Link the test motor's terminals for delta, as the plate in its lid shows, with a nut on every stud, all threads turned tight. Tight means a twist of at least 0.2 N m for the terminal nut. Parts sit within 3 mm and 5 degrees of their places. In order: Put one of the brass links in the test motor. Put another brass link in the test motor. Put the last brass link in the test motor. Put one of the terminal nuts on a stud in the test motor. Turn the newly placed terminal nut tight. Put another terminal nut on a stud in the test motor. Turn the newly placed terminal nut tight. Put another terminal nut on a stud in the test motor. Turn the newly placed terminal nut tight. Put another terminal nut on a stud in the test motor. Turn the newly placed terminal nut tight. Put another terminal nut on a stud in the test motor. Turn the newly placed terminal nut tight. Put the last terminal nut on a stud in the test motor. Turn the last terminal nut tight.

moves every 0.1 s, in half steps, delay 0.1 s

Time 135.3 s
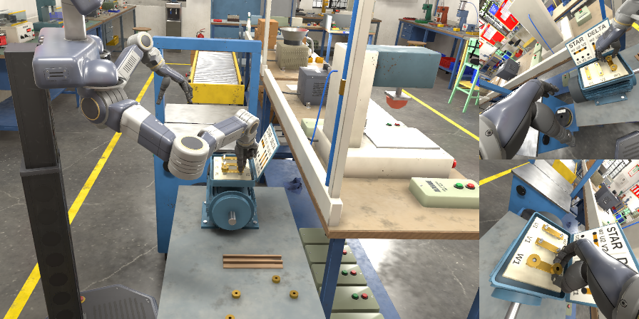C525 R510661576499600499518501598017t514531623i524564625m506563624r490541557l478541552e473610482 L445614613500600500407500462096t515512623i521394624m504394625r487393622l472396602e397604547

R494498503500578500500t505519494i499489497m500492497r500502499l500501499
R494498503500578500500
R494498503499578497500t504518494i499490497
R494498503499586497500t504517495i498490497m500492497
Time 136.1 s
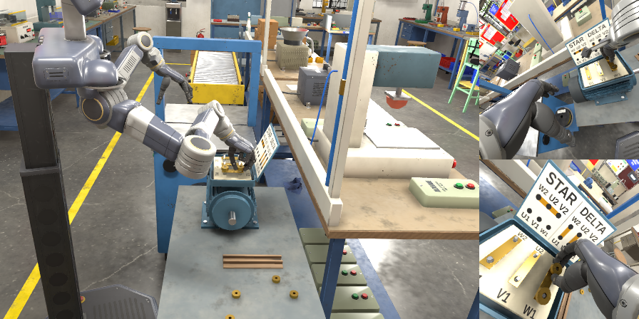C525 R509661576499600501600501506018t514530624i524564625m506563625r490543556l478542551e477614493 L445614613500600500407500462096t515512623i521394624m504394625r487393622l472396602e397604547

R495498504498554499500t500502500i500499500m500499500
R495498504498498499500t500499500i500502500m500501500e503494502
R498500503498438499500t500498500i500503500m500502500e494482442
R497500501498400499500t501497499i500504499m500503499
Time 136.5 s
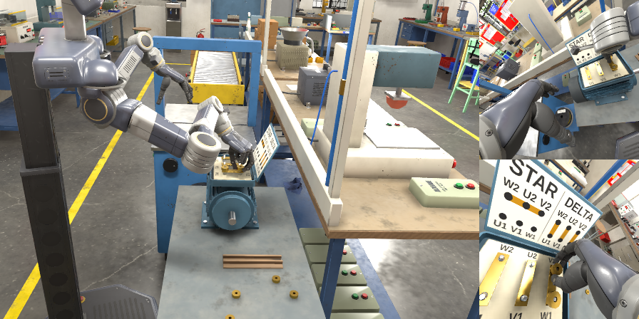C525 R509661576499600501598501482021t513529624i524566625m506565625r490543556l478542551e479616504 L445614613500600500407500462096t515512623i521394624m504394625r487393622l472396602e397604547

R496498500500390500500i500503500e471478399
R497498501500392500500t500498500i500501500m500502499e474464415
R499496502500406500500e484456438
R499498502500418500500
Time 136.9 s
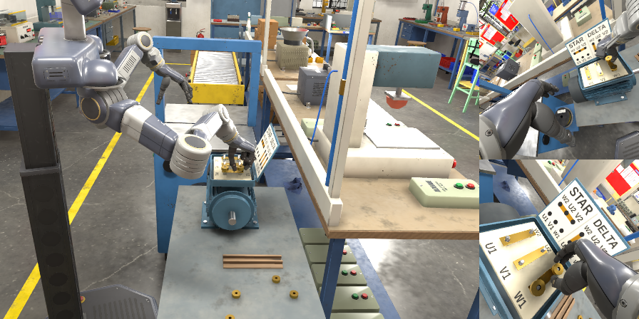C525 R509661576499600499581501558027t514526623i524568625m506568624r490543556l478542551e475611485 L445614613500600500407500462096t515512623i521394624m504394625r487393622l472396602e397604547

R500498500500422500500t500499500r500499502l500499502
R500498500503424499500m500500501
R500498500503426499500t501499500i500501500m500501501r500499504l500499503
R498498499500426500500l500500503
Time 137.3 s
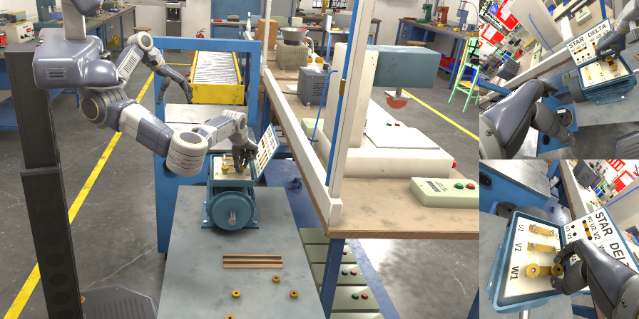C525 R509661576499600499536501593028t514525624i524568625m506568625r490542558l478541552e473606479 L445614613500600500407500462096t515512623i521394624m504394625r487393622l472396602e397604547

R497498501500418500500r500499506l501498505
R498498503500410500500
R498500503500402500500r500499505
R496500503501392498500r500500502l500500502
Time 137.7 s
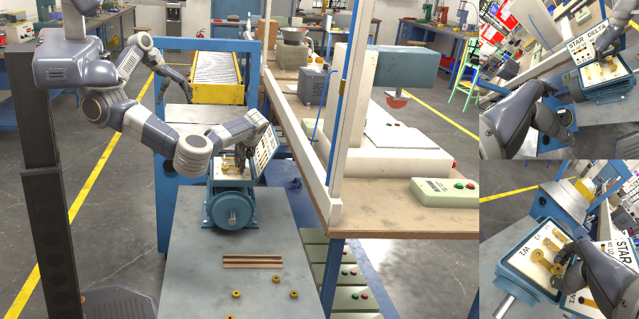C525 R510661576499600499465501594029t515525624i524569625m506569625r490540564l479539558e478611491 L445614613500600500407500462096t515512623i521394624m504394625r487393622l472396602e397604547

R496498503501384498500t500503500i500496500m500496500r500500502l500500502e540474614
R497498501500382500500
R497496501500400500500i500496500m500496500
R497498501498444499500t500503500i500497500m500497500
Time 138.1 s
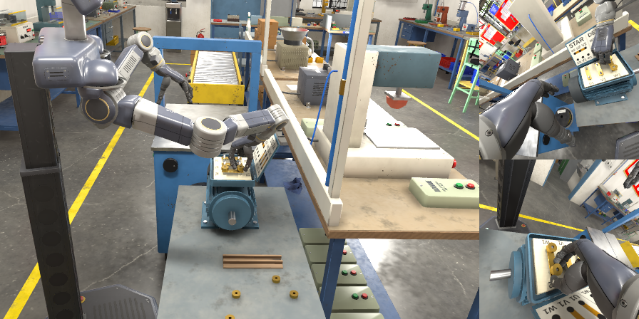C525 R509661576500600500411500545024t515526624i524566625m506566625r490540566l478539559e483607510 L445614613500600500407500462096t515512623i521394624m504394625r487393622l472396602e397604547

Ri500499500m500499500r500500499
Rt501511498i499496499m500496499r500500497l501500498
Rt502514496i499495498m500495497
Rt502512497m500496498r500500497l501501497
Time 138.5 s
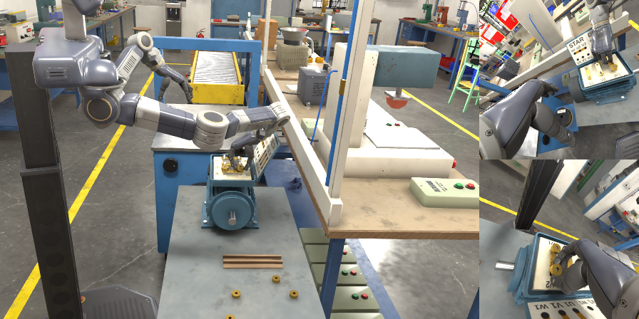C525 R509661576500600500405500531020t514528624i524564625m506563625r491540565l479539559e484605518 L445614613500600500407500462096t515512623i521394624m504394625r487393622l472396602e397604547

R497498501500504500500t503514496i499494498m499495498r500500497l501500497
R496498500498540499500t503516495i499492498m499493497e497506457
R496500500499586497500t503517495r499500497l500500498
R495498497501612498500t503519494i499491497m500493497r499500497l500500498e473530380
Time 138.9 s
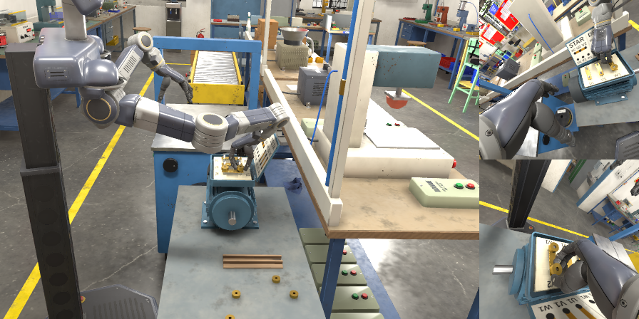C525 R510661576501600499413501550018t514529623i524563625m506562624r491540561l480539555e484605514 L445614614500600500407500462096t515512623i521394624m504394625r487393622l472396602e397604547

R495498497502620501500t503520493l500500498
R496498500502612501500t504522493i498489497m500491497r500501497l500501498e460518400
R495498502500602500500m500490497l500501498
R495498502500594500500e472492439
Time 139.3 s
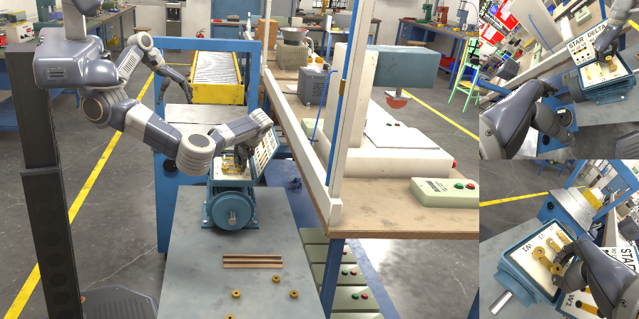C525 R510661576500600499480501598018t513530623i524563625m506563624r490540558l479540553e477611490 L445614613500600500407500462096t515512623i521394624m504394625r487393622l472396602e397604547

R495498502501586498500t504518495m500491497r500501499l500501499
R493498501501580498500t504515495i499492497m500493497
R492498502500576500500t503512497i499493498m500494498r500501499l500501499e495494488
R494500503500576500500t503510497i499494498m499495498r500501499
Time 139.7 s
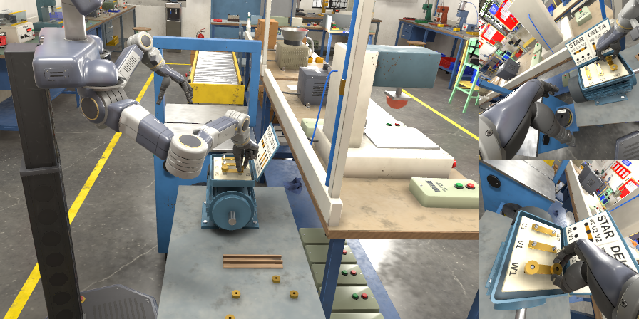C525 R510661576499600499542501591018t514530624i524564625m507563625r490541557l478541551e472608480 L445614613500600500407500462096t515512623i521394624m504394625r487393622l472396602e397604547

R494500503500576500500
R494498503500580500500t503509497r499501499
R494500503498592499500t504511497i499493498e523520557
R495500504498604499500t504515496i499490497m500492497
